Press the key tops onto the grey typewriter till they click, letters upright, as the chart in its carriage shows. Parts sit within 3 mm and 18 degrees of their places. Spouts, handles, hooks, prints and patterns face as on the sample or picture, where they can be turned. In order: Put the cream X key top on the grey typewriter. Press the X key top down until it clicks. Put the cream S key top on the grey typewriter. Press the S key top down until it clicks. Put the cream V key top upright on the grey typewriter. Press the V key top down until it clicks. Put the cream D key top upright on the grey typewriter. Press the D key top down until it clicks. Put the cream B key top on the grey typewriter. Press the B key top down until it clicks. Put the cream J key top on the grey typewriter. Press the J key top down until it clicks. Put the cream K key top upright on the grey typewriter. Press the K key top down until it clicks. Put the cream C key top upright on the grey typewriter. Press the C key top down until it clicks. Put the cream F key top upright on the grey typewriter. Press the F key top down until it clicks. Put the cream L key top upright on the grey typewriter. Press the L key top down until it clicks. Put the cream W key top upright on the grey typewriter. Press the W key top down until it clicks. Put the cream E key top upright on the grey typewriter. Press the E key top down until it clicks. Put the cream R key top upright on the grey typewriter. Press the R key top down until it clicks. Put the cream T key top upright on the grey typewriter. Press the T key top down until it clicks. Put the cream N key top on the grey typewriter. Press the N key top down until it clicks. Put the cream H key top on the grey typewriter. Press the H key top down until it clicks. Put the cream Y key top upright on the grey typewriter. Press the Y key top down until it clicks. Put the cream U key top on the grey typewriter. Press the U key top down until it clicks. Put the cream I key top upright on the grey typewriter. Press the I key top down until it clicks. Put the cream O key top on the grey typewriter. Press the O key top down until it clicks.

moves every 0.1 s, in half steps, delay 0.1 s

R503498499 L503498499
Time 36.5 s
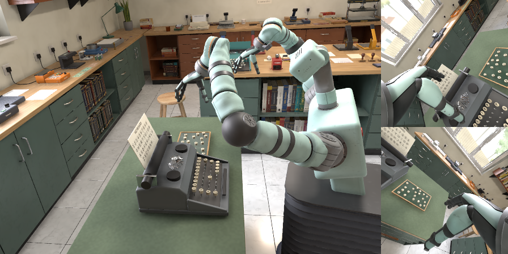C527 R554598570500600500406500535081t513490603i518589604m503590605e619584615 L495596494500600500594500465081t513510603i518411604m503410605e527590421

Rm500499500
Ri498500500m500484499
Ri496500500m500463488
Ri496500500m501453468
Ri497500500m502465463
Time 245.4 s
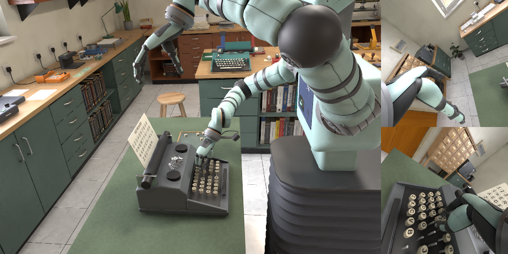C527 R501660477491599491428487432004t513526604i513549605m506537556e551618565 L480548416500600500592500540081t513510603i518411604m503410605e545522367

Rm500500501
Rt500504499
hold
hold
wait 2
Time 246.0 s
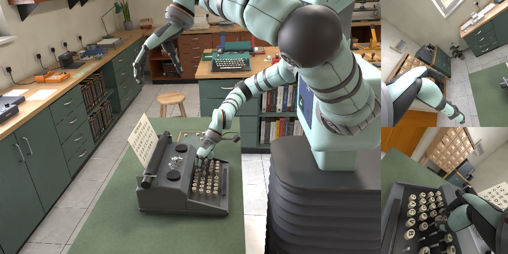C527 R501661477490599490428486432004t513527604i513550605m506537557e551619565 L480548416500600500592500540081t513510603i518411604m503410605e545522367

R501496503
hold
R502498501
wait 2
R502504501500496500500
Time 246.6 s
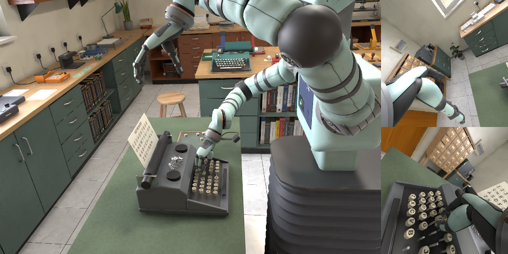C527 R501661477490599490428486432004t513527604i513550605m506537557e551619565 L480548416500600500592500540081t513510603i518411604m503410605e545522367

R499512502500494500500
R499514502
R502512501500498500500
R503506499
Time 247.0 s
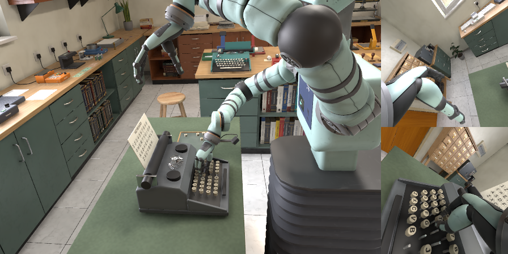C527 R500664477491599490430486430004t513527604i513550605m506537557e552619565 L480548416500600500592500540081t513510603i518411604m503410605e545522367

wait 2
Rt500503499
Rt500501500i500499500
Rt500499500i500501500
Rt500499500i500501500
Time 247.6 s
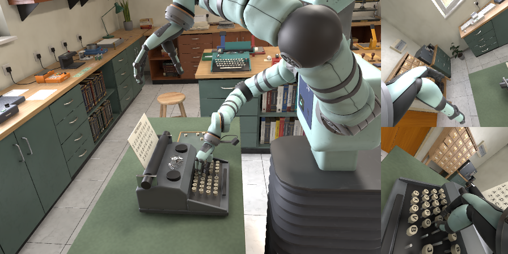C527 R500664477490599490430486430005t513526605i513551606m506537557e552619565 L480548416500600500592500540081t513510603i518411604m503410605e545522367

Rt500498500i500502500
Rt500497500i500503500
Rt500497500i499503500
Rt500498500i499503500m500500502
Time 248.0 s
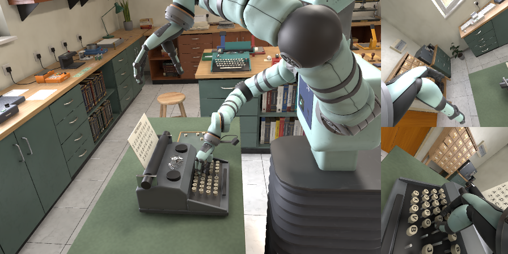C527 R500664477490599490430486430009t512524605i513553606m506537557e552619565 L480548416500600500592500540081t513510603i518411604m503410605e545522367

Ri500502500m500499503
Rm500499503
R502494501m500499503
R503482504m500500502
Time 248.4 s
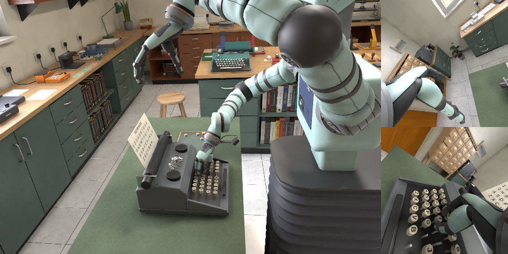C527 R500664477490599490430486430011t512522605i513556606m506536560e552619565 L480548416500600500592500540081t513510603i518411604m503410605e545522367

R505472507504500497500
R510478515505500494500m500501501
R513490518508500493500
R510498515
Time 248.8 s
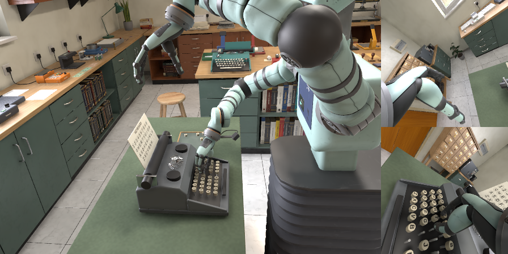C527 R502660480493600493430490429011t512522605i513556606m506537562e551616567 L480548416500600500592500540081t513510603i518411604m503410605e545522367

R506498505502500496500
R504498502501500498500
hold
hold
R505504494
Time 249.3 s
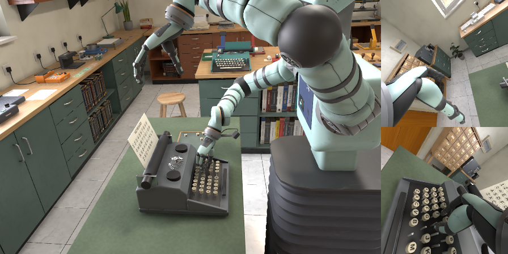C527 R503661481495600495430493429011t512522605i513556606m506537562e550615568 L480548416500600500592500540081t513510603i518411604m503410605e545522367

R509510491
R507516495
R504518497
R502516501
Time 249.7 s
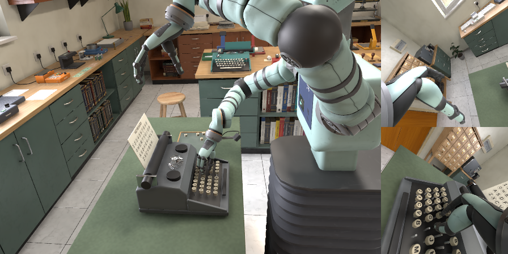C527 R504663480495600495430493429011t512522605i513556605m506537562e551617566 L480548416500600500592500540081t513510603i518411604m503410605e545522367

R503520504
Ri500501500
hold
R501520503
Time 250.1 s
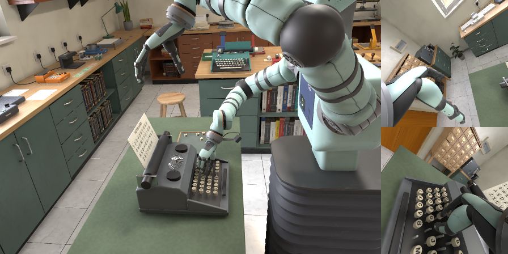C527 R504664479494600494430491429012t512522605i513556605m506537562e552617566 L481548416500600500592500540081t513510603i518411604m503410605e545522367

hold
R503516504
R504500505i500502502
R503482511502502496500
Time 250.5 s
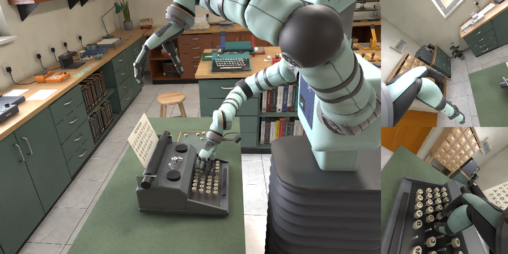C527 R504664479494600494430491429011t512522605i513556604m506537562e551617566 L480548416500600500592500540081t513510603i518411604m503410605e545522367

R502468539502510496500
R507464573502518496500i500499500
R510476598501524498500
R511488612501526498500i500499499
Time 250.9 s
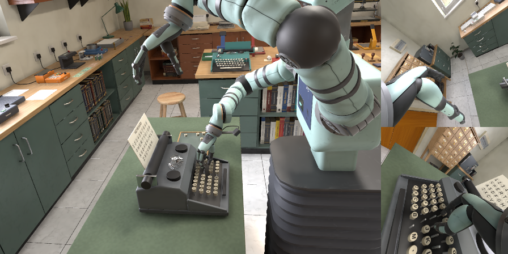C527 R504658491496600495423494436012t512522605i513557606m506537562e558611577 L479548416500600500592500540081t513510603i518411604m503410605e545522367

R508494617501528498500
R505496616500528496500
R497500614500528496500
R489504612501528498500
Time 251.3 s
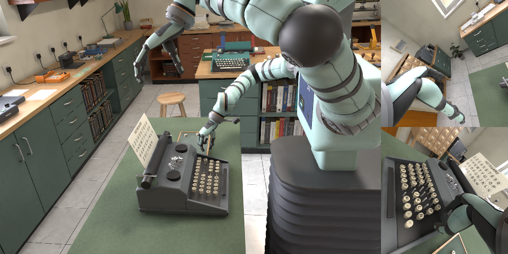C527 R505657513497600496413495452012t512522605i513556605m506537562e569605587 L480548416500600500592500540081t513510603i518411604m503410605e545522367

R477512608503528499500
R467518605504528497500
R461522604502530496500
R457522604501530498500
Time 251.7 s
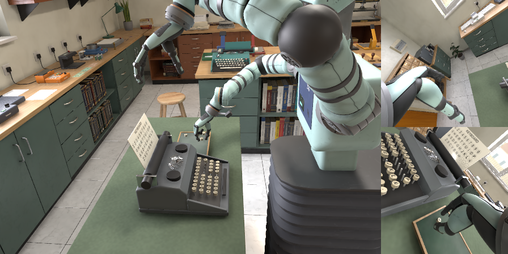C527 R499661541498600497403498474012t512522605i513556605m506537562e578597593 L480548416500600500592500540081t513510603i518411604m503410605e545522367

R455522603503528499500
R456522601503528499500
R457522599503528499500
R459522596504526500500e476508490
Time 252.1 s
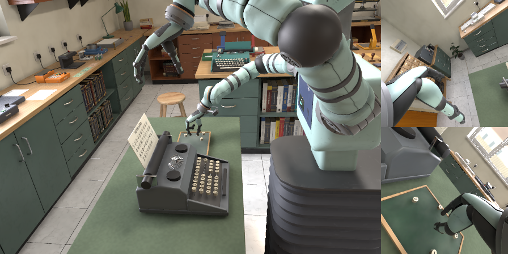C527 R489667564500600498400499496012t512522605i513556605m506537562e577598592 L480548416500600500592500540081t513510603i518411604m503410605e545522367

R463520582504524500500
R470518566503520499500
R480518542502512501500
R490516519502506501500
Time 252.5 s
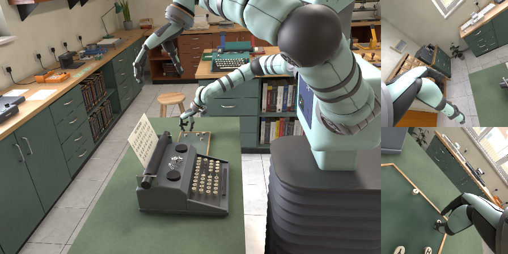C527 R482672581500600499401500512012t512522605i513556605m506537562e572600590 L480548416500600500592500540081t513510603i518411604m503410605e545522367

R497510505
hold
hold
hold
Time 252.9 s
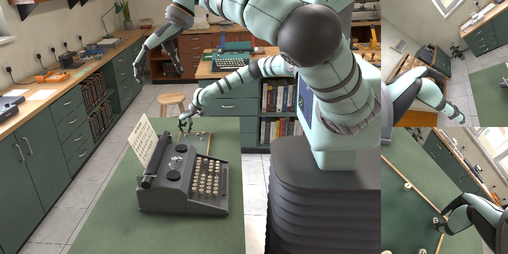C527 R481674583500600500401500514012t512522605i513556605m506537562e572601589 L480548416500600500592500540081t513510603i518411604m503410605e545522367

hold
hold
R502496496
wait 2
R501496498
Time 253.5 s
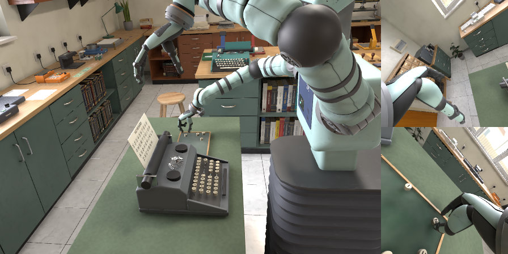C527 R481674583500600500401500514012t512522605i513556605m506537562e572601589 L480548416500600500592500540081t513510603i518411604m503410605e545522367

hold
R501498498
R501508498
R504518497
R504520497
R501514498
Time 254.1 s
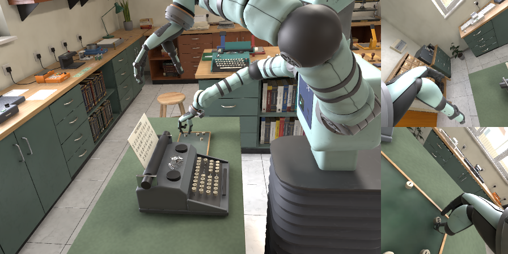C527 R481678583500600500401500514012t512522605i513556605m506537562e571604588 L480548416500600500592500540081t513510603i518411604m503410605e545522367

R500506500
hold
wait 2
Rt500505500i500496500
hold
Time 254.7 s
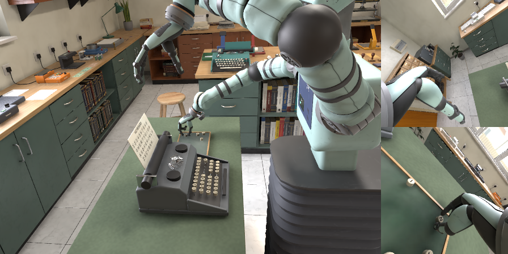C527 R481679583500600500401500514012t512522605i513556605m506537562e571604588 L480548416500600500592500540081t513510603i518411604m503410605e545522367

Rt500505500i500496500
Rt500505500i500496500
Rt500505500i500496500
Rt500503499i500497499
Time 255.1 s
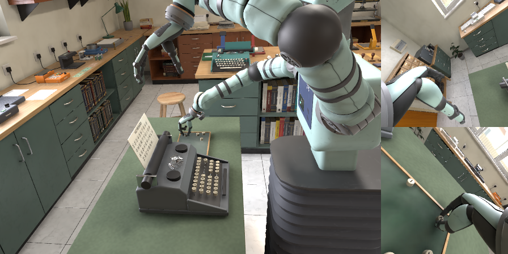C527 R481679583500600500401500514004t512527605i513552606m506537562e571604588 L480548416500600500592500540081t513510603i518411604m503410605e545522367

Rt501505498i501495498m500500497
hold
Rt501507498i501493498
Rm500500497
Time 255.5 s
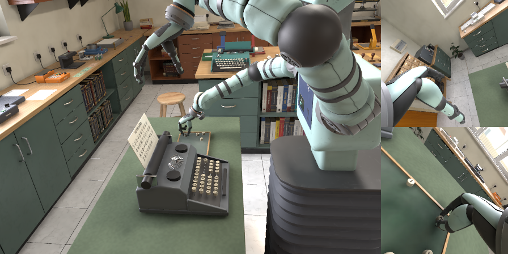C527 R481679583500600500401500514004t513528604i513551605m506537560e571604588 L480548416500600500592500540081t513510603i518411604m503410605e545522367

Ri501494499
hold
Rm500500498
R504488497
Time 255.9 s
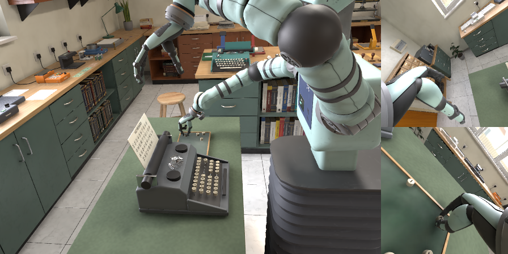C527 R481679583500600500401500514003t513528604i513551606m506537557e571604588 L480548416500600500592500540081t513510603i518411604m503410605e545522367

R504470497
R512458481499496502500
R529456450499490502500
R545460424499486502500
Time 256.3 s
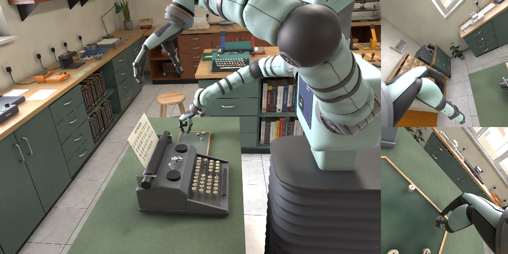C527 R483672578499600500401499510003t513528604i513551606m506537556e574600591 L480548416500600500592500540081t513510603i518411604m503410605e545522367

R555470409498484504500
R559478400498480504500
R560480398498480504500
R558480399496480503500
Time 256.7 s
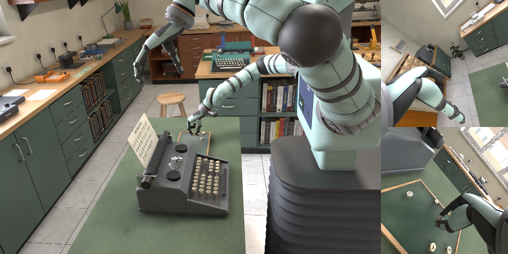C527 R495666557496600499400496497003t513528604i513551606m506537556e581599593 L480548416500600500592500540081t513510603i518411604m503410605e545522367

R558480399496480503500
R560480398498480504500
R560480398498480504500
R552480396498480504500
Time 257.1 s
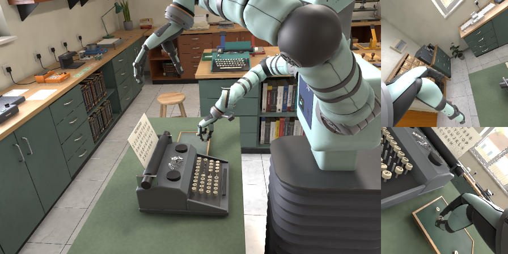C527 R508662535493600497402493482003t513528604i513551606m506537556e584603593 L480548416500600500592500540081t513510603i518411604m503410605e545522367

R542486391498478504500e475538478
R527492388498478504500e461550466
R512496387498480504500e450562453
R505500387500482504500e444564443
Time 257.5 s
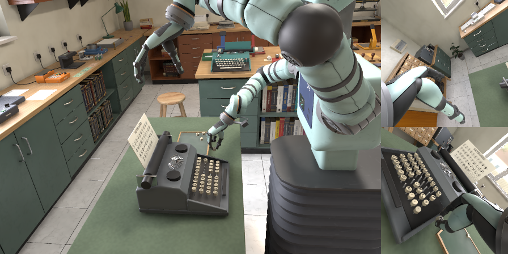C527 R514661511491599495406490467003t513528604i513551606m506537556e576614585 L480548416500600500592500540081t513510603i518411604m503410605e545522367

R503502386500480504500
R502502397500482504500
R503504413500486504500
R503510438498490504500
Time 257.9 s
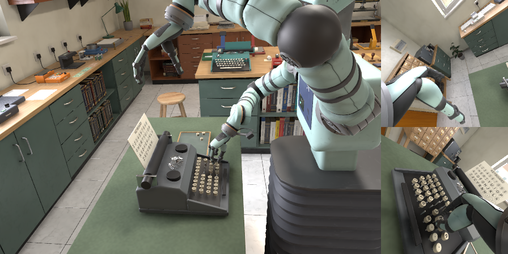C527 R514662488488599494411487455003t513528604i513551606m506537556e566626571 L480548416500600500592500540081t513510603i518411604m503410605e545522367

R503518468499494502500
R502516488
hold
hold
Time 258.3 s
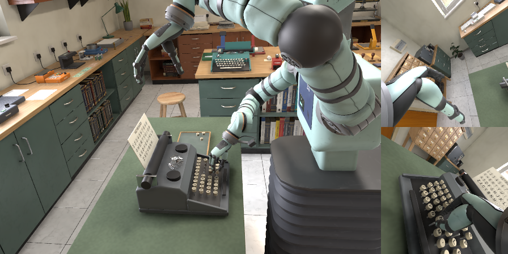C527 R514665484488599494413486453003t513528604i513551606m506537556e565628568 L480548416500600500592500540081t513510603i518411604m503410605e545522367

hold
R502498501
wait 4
R503498504
hold
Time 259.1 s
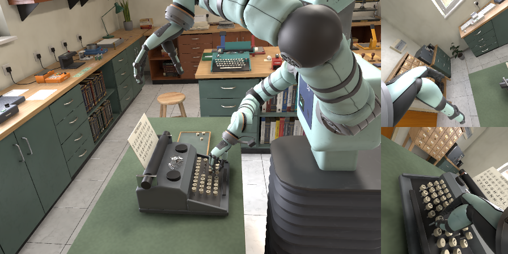C527 R514666484488599494413486453003t513528604i513551606m506537556e565628568 L480548416500600500592500540081t513510603i518411604m503410605e545522367

hold
hold
R503504499500502500500
R504510500500506500500
R504512500
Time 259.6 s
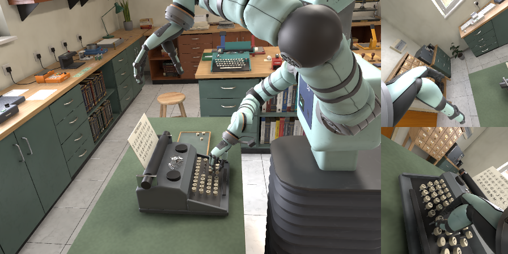C527 R514667484488599494412486454003t513528604i513551606m506537556e566630568 L480548416500600500592500540081t513510603i518411604m503410605e545522367

R502512501
hold
R502500501
hold
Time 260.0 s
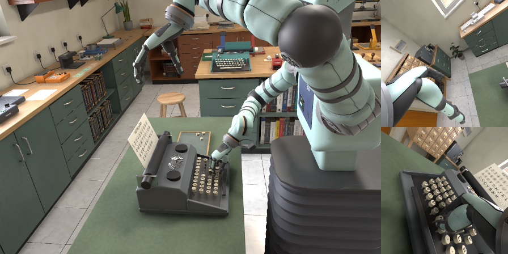C527 R514669484488599494412486455003t513529604i513551606m506537556e567630567 L480548416500600500592500540081t513510603i518411604m503410605e545522367

hold
Rt501504499i500495498
Rt500501500i500498500
Rt500499500i500501500
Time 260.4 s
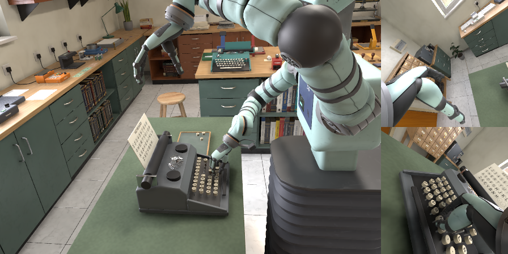C527 R514669484488599494412486455003t513528604i513551606m506537556e567630567 L480548416500600500592500540081t513510603i518411604m503410605e545522367

Rt500499500i500501500
Rt500498500i500502500
Rt500498500i500502500
Rt500496500i500504500
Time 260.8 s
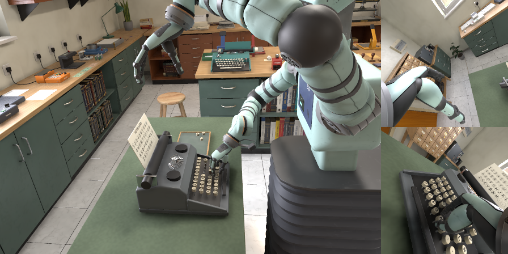C527 R514669484488599494412486455006t513527605i513553606m506537556e567630567 L480548416500600500592500540081t513510603i518411604m503410605e545522367

Rm500500501
Ri500502500m500500502
hold
R502496501i500499500m500500502
R505484503501500498500
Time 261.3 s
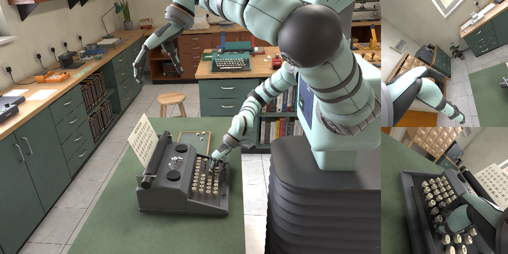C527 R514669484488599494412486455011t513523605i513557606m506537558e567630567 L480548416500600500592500540081t513510603i518411604m503410605e545522367

R508472506502500496500m499500502
R512478511504500493500e490482511
R515492515505500491500m500500502e492482511
R510498512504500493500m500500502
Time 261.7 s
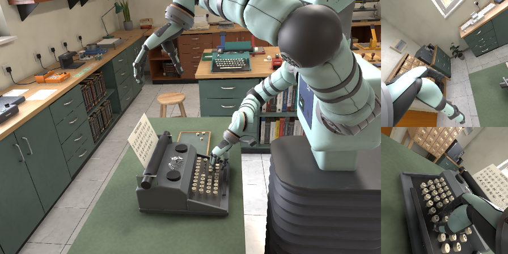C527 R516665486491600496411491455011t513523605i513556606m505537560e565627569 L480548416500600500592500540081t513510603i518411604m503410605e545522367

hold
Rm500500502
hold
hold
R505504494
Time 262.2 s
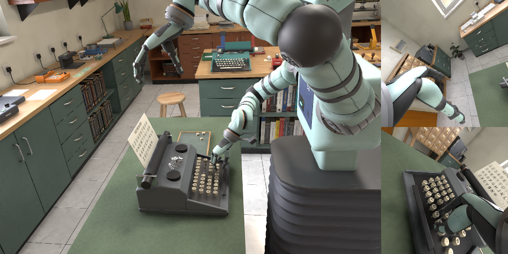C527 R517666487494600497411493455011t513523605i513556606m505537562e565627570 L480548416500600500592500540081t513510603i518411604m503410605e545522367

R506512489
R504516493
R503518499
R504518500
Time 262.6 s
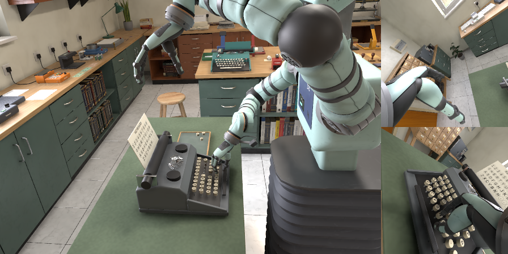C527 R517668486494600497411493455011t513523605i513556606m505537562e566629568 L480548416500600500592500540081t513510603i518411604m503410605e545522367

R504520502
hold
Ri500500499
hold
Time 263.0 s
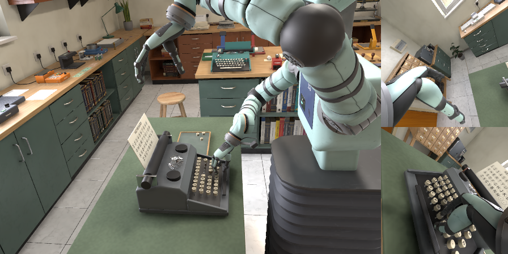C527 R517669486492600496411491455011t513523605i513556605m505537562e566629568 L480548416500600500592500540081t513510603i518411604m503410605e545522367

hold
R504498502i500499501
R504478509502502496500
R500462538501510498500i500499501
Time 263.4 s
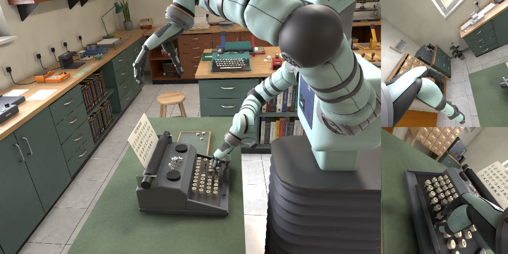C527 R517668486493600497411492455011t513523605i513557605m505537562e566628569 L480548416500600500592500540081t513510603i518411604m503410605e545522367

R496456572499518497500
R495470599500522496500
R494486614500526496500e546442567
R491492620499530497500e551438563
